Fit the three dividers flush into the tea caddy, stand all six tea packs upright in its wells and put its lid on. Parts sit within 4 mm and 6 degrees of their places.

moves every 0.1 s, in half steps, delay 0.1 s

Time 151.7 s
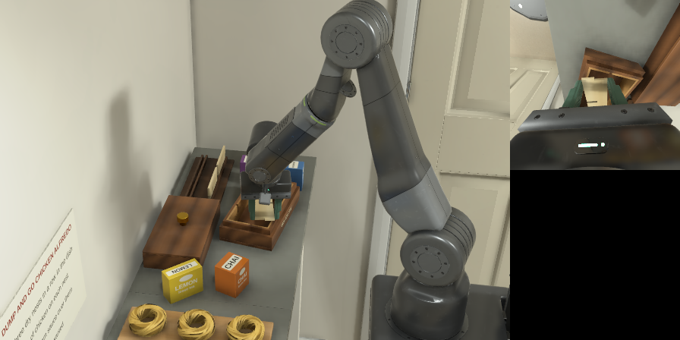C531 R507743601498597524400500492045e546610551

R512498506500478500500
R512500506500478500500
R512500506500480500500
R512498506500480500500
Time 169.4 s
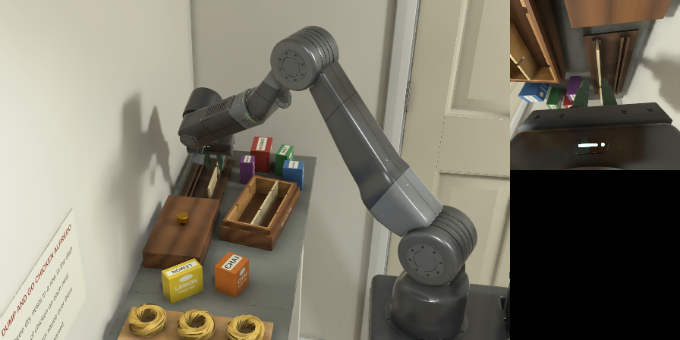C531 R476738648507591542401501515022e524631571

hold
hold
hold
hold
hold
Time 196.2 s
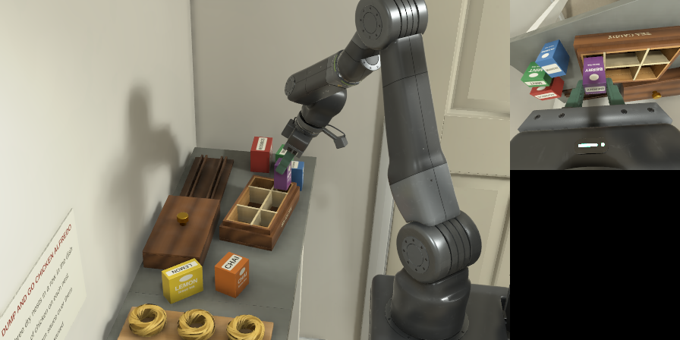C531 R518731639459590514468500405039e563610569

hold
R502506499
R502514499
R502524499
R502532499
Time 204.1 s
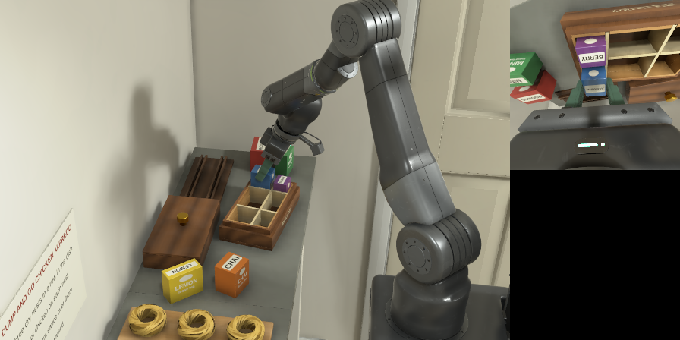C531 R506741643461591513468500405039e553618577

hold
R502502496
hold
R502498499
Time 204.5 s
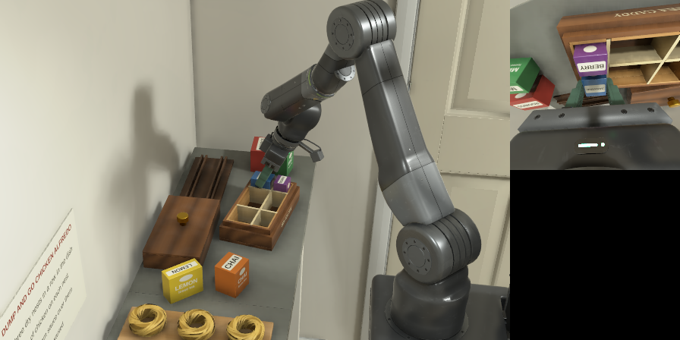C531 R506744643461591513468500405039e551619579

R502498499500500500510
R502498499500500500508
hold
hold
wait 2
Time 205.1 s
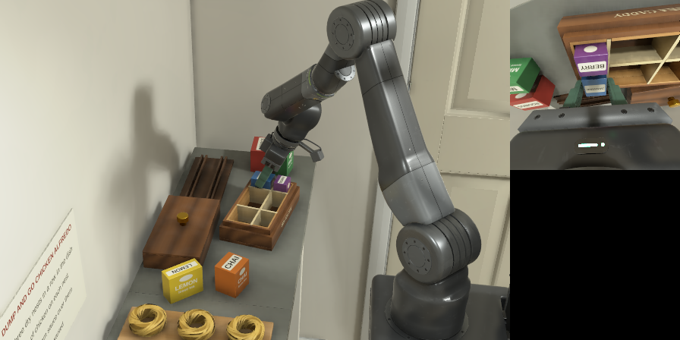C531 R506744643461591513468500405047e551619579

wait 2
R500480497
R503458500500500500504
R510440515
R522434536501500502511
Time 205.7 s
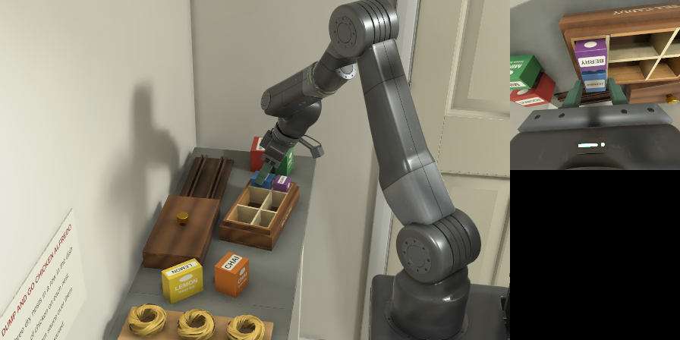C531 R506739643461591513468500405047e554616576

R536454563
R547478583501500502507
R550500591501502502500
R549508589501502502506
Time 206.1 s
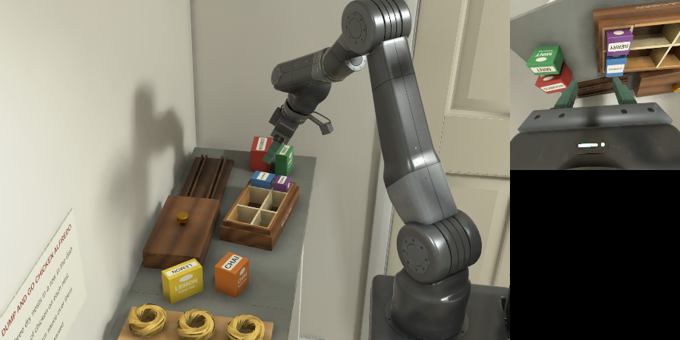C531 R513731656460591514468500405065e558617580

R547514583
R541518572501500502500
R529520551
R517518530501502502500
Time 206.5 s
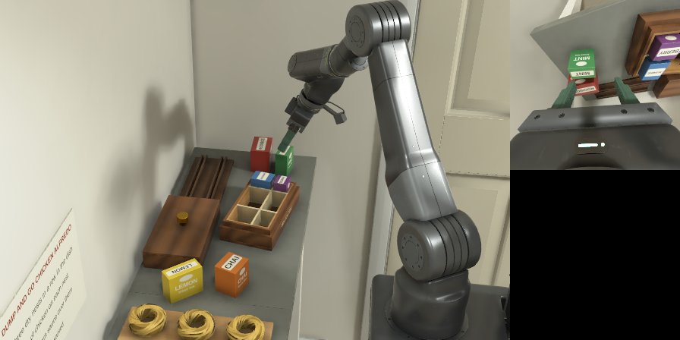C531 R523734675459590514467500406071e562626594

R507510512
R503502500500500500503
hold
hold
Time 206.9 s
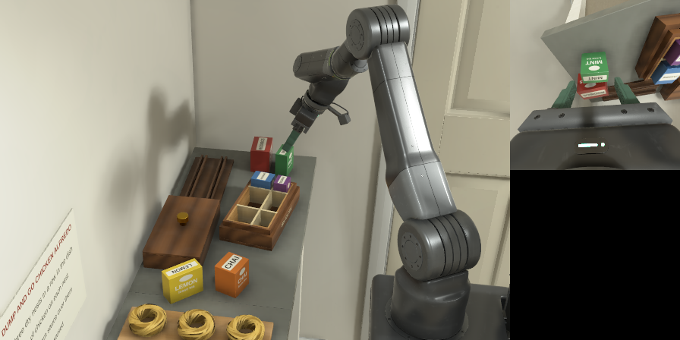C531 R525736678459590514467500406071e562627596

hold
hold
hold
R496510501
R491522502
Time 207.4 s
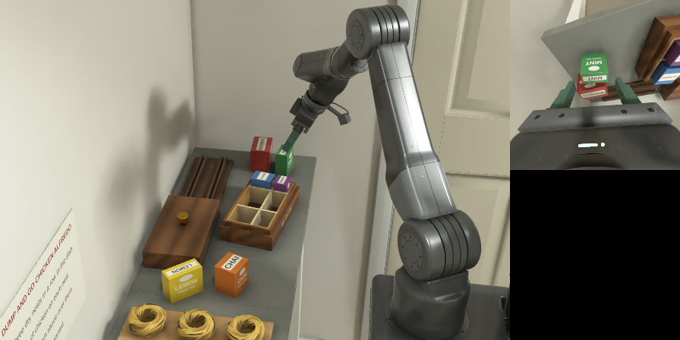C531 R525737678459590514467500406074e562627596

R487532503502502499500
R485534504
R487530503
R490522503
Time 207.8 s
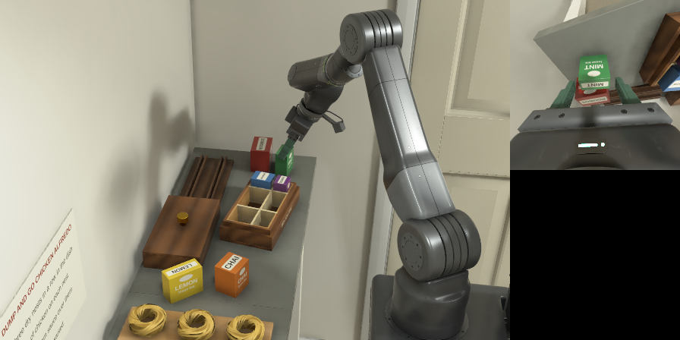C531 R521745679459590515466500406074e559631600

R494510499
hold
hold
R502498499501500502480
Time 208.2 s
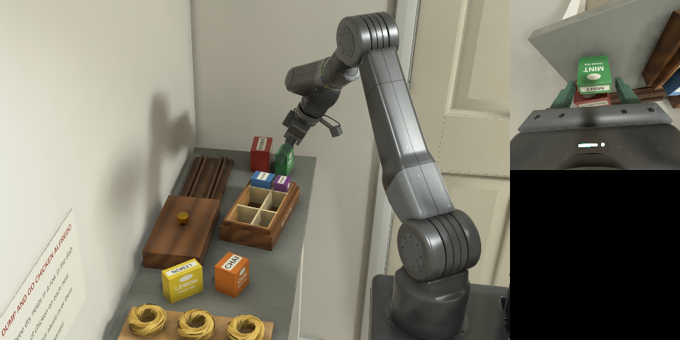C531 R521746680459590515466500406074e558632600

hold
hold
hold
hold
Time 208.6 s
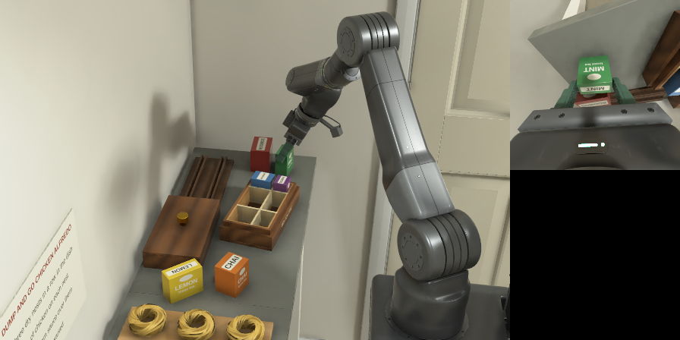C531 R521746680459590516466501406057e558632600

hold
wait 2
R500480497
R500458497
R501430494
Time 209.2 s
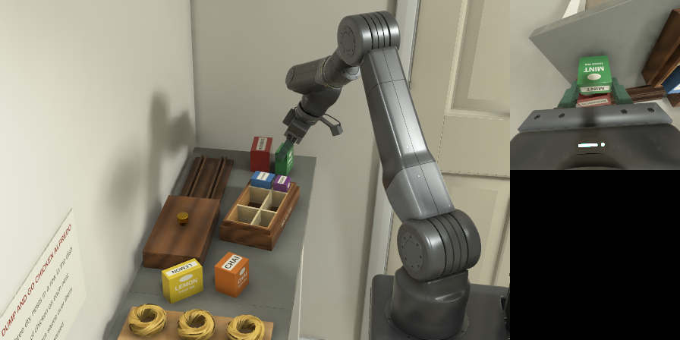C531 R520744680459590516466501406057e559632600

R500414487
R495410463
R490422436
R483444413
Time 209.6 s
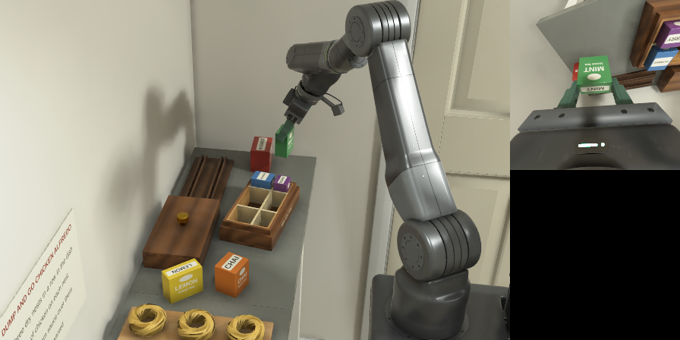C531 R520727675459590516466501406057e561623591

R482468401
R481488394
R480498393498498501500
R480500390
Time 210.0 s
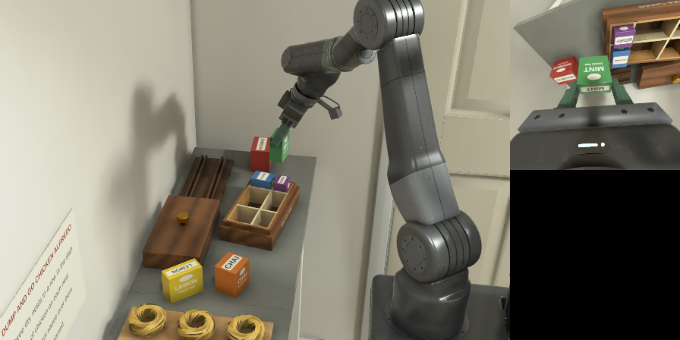C531 R515721651458590516466501406057e563611571

R481500391
R481500391
R480502393499498498500
R481502397
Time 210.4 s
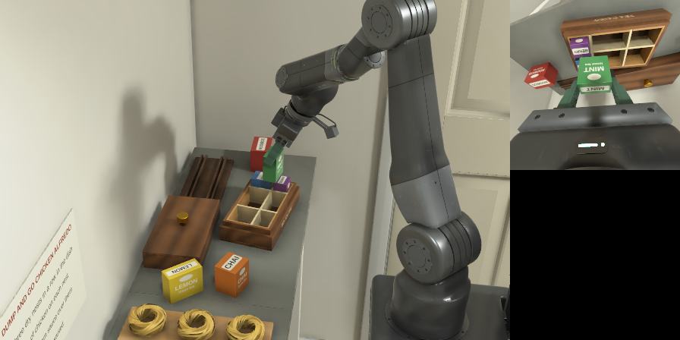C531 R511721628458590515467500406057e565605557

R482504401500498500500
R485506409
R487510420
R490516444
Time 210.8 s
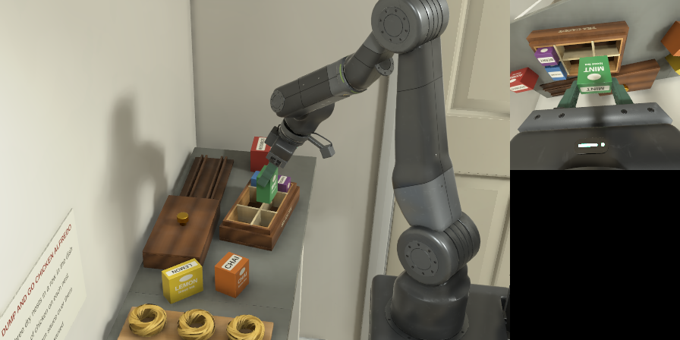C531 R507723609458590515467501406057e567602547

R494520467
R496514485
hold
R502500499
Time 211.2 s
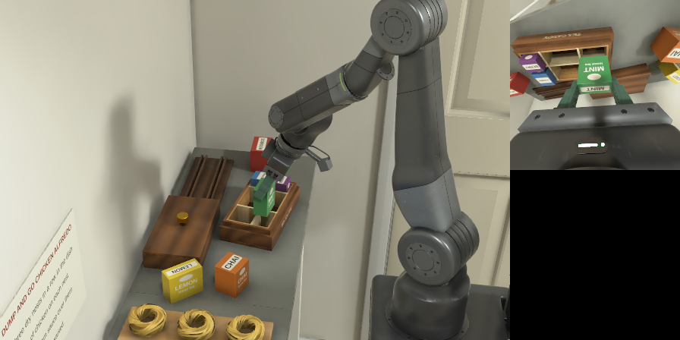C531 R506726605458590515467500405057e566603546

hold
R502502499
R502514499
R502528499
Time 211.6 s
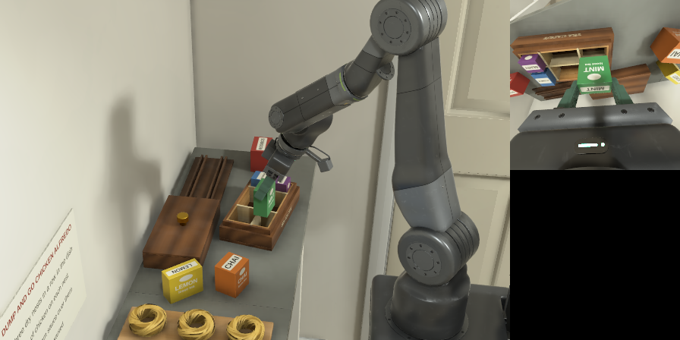C531 R506727605458590515467500405057e566603547

R502532499
R500526500
R502526499
R502530499
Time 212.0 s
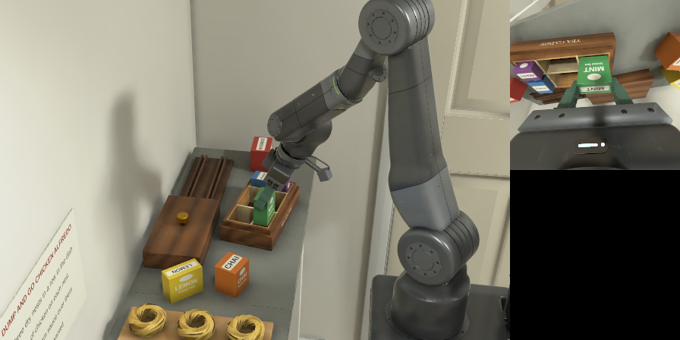C531 R506733605458590515467500405057e562604550

R502540499
R502544499
R502538499
R502524499
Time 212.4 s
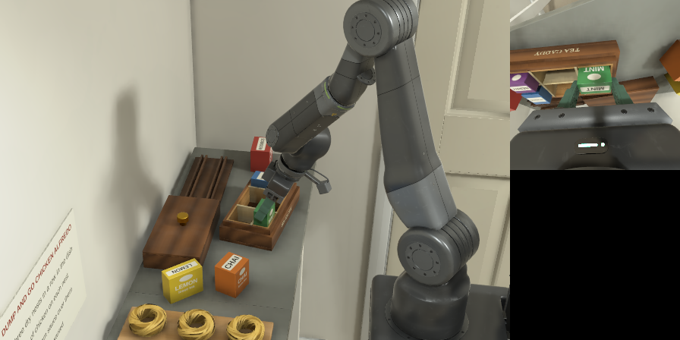C531 R506742605458590515467500405057e556607556

R502510499
hold
hold
R500498497500498500508
hold
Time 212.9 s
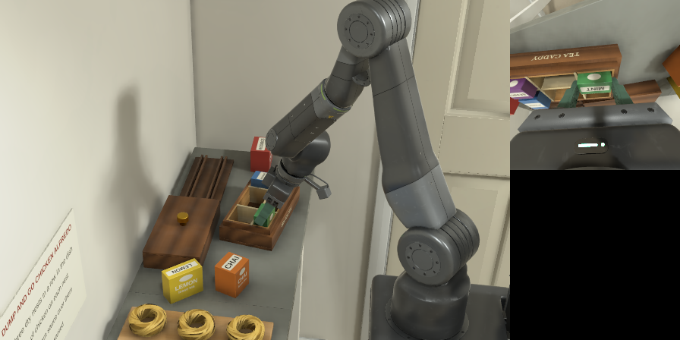C531 R506744605458590515467500405057e554609558

hold
hold
hold
hold
R502482499
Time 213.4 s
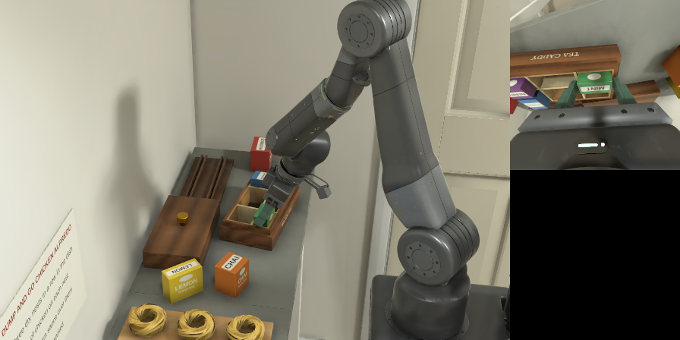C531 R506744605458590514468500405065e554609558

R499462496
R495446478500504497500
R488442456498506494503
R479458430497508490500
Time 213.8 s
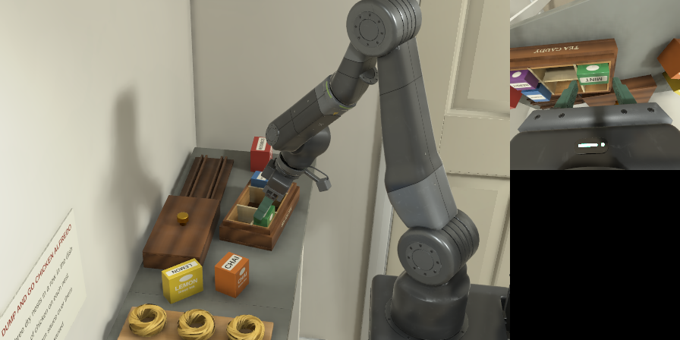C531 R506737603459590514467500406065e558606552

R472478412496510488505
R469496402494512487500
R469504402494512487500
R467508403493512488500
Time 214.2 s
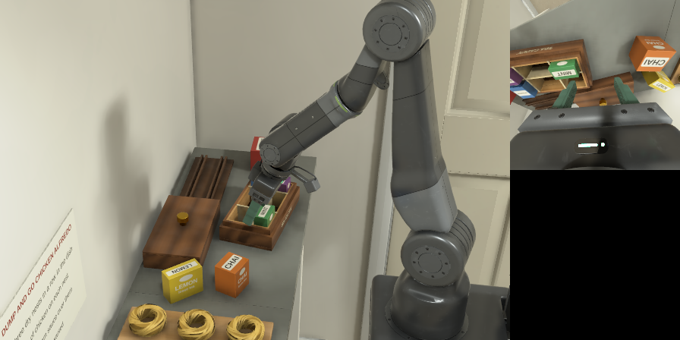C531 R500732586468594514461501408070e561603541

R470512406493512488503
R473514413494512489500
R477514424492510491500
R483516444492508493500
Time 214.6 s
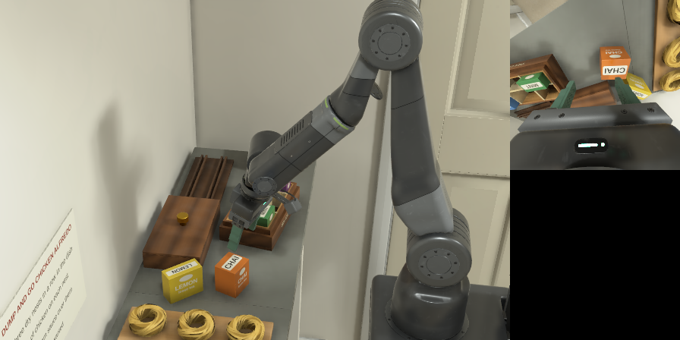C531 R493734564479597513452501412073e555604532

R489518468
R496512485499502498500
hold
hold
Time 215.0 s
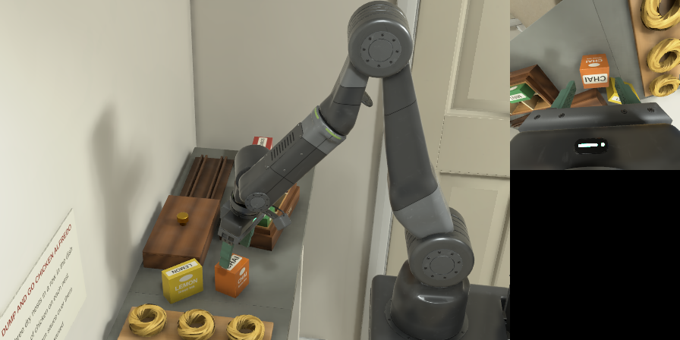C531 R491737558482598511450501413073e551605531

hold
hold
hold
R501500502
hold
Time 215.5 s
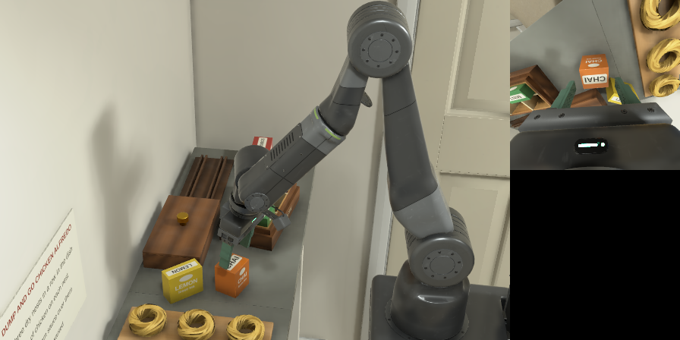C531 R491737558482598511450500413073e551605531

hold
R503498500
hold
R501502502
R498518501
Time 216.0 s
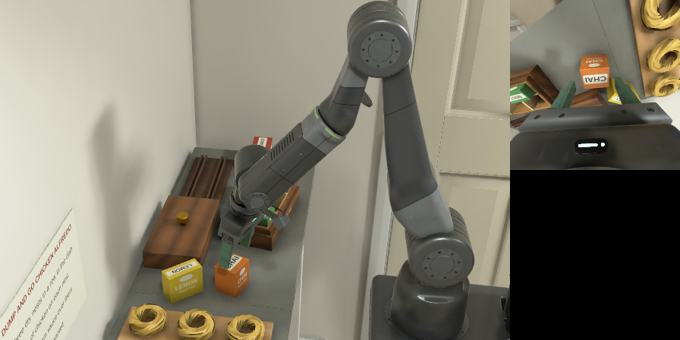C531 R491737558482598511450500413073e551605531

R494536502
R493542503
R493538503
R497522503
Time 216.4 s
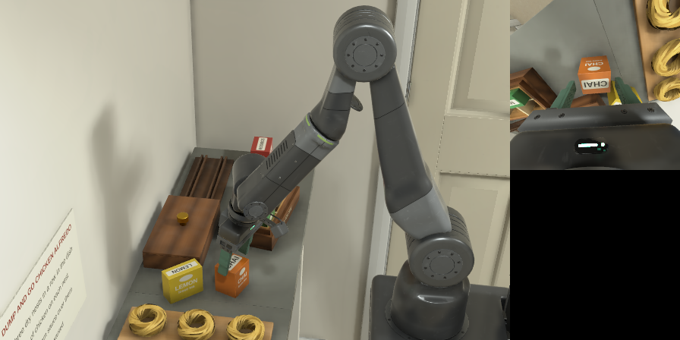C531 R489745559482598511450500413073e543609532

hold
hold
R502500499498500501481
R502500499
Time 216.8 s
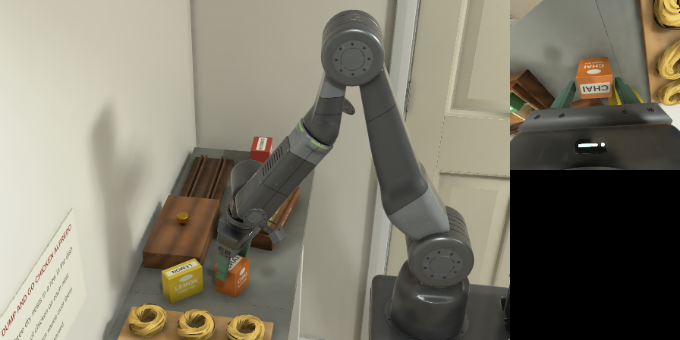C531 R489746559482598511450500413073e541610533

hold
hold
hold
hold
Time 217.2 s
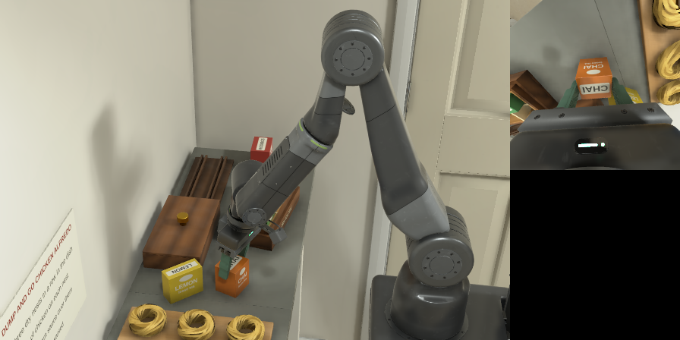C531 R489747559482598510450500413057e541610533

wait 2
R502482499
R503460500
R503434503
R502418509500498500500
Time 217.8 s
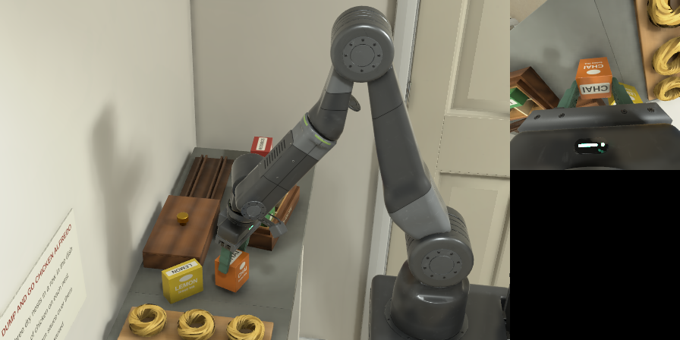C531 R489741559482598510450500413057e545608532

R506414529502496499500
R509422555500494500500
R510444579500492500500
R510468595500490500500
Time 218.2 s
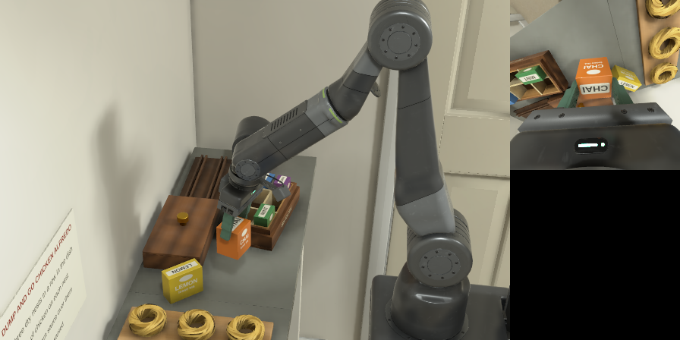C531 R491723570481598509454499411057e561602534

R511486602502490499500
R511498602502490499500
R513504598502488499500
R512506594501490502500
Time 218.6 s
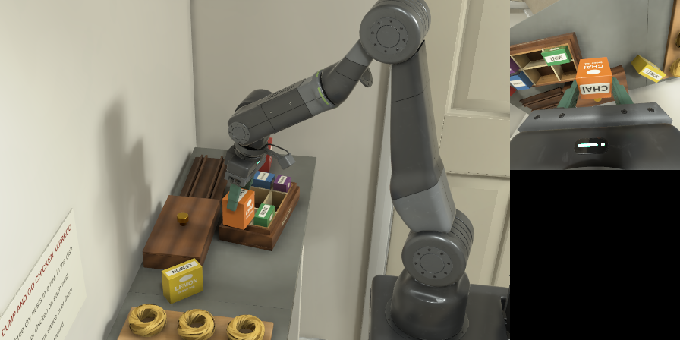C531 R493722591481598507462500408057e558604543

R511508584501490502500
R510510572502492499500
R506516552502494499500
R504520530
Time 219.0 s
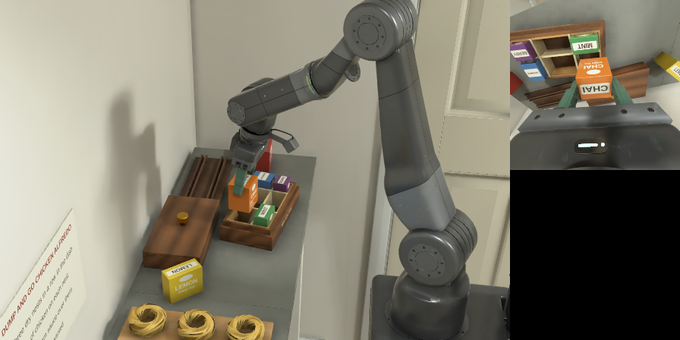C531 R494725607481598506467500406057e554607551

R503512510
hold
hold
hold
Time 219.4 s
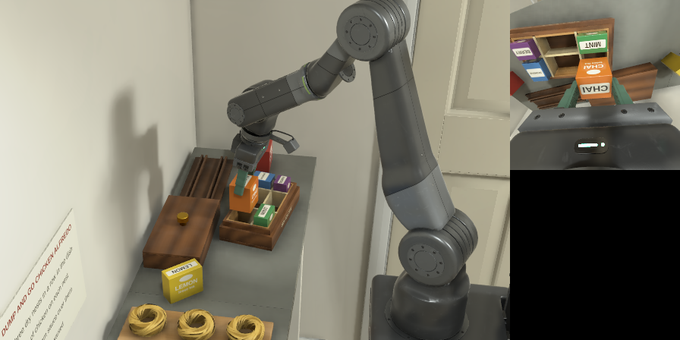C531 R495726609481598507467500405057e553608553

hold
hold
hold
R502498496
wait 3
R502514499
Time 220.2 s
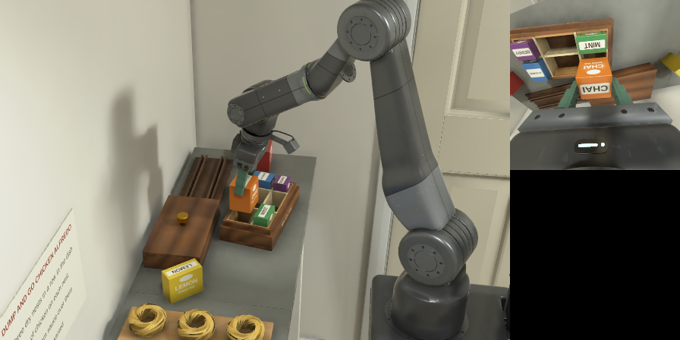C531 R495726608481598507467500405057e553608553

R499530498
R499534498
R502528499
R503526497
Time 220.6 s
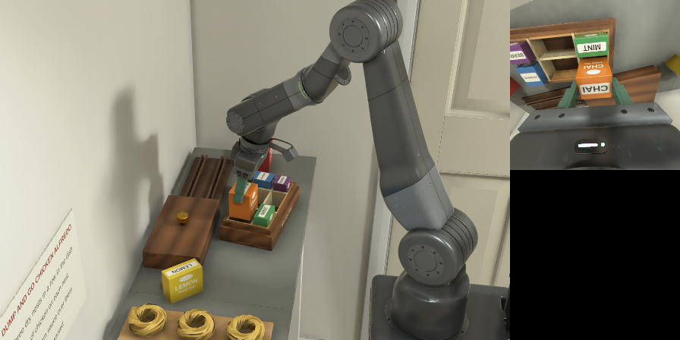C531 R494732609481598507467500405057e550609554

R503530497
R502540499
R502544499
R502536499
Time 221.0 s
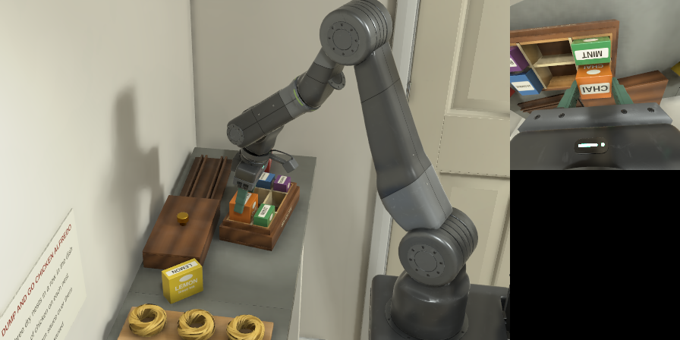C531 R495741609481598507467500405057e544613558

R500522497
R502510496
hold
R502498499
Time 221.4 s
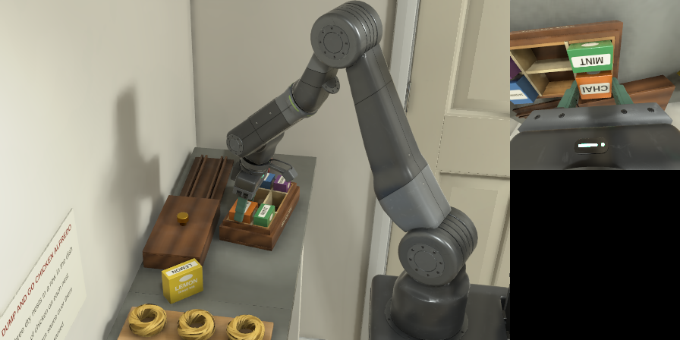C531 R494745608481598507467500405057e542614560

hold
R502498499
hold
R502498499498500501510
R502498499498500501508
R502498499500500500500
hold
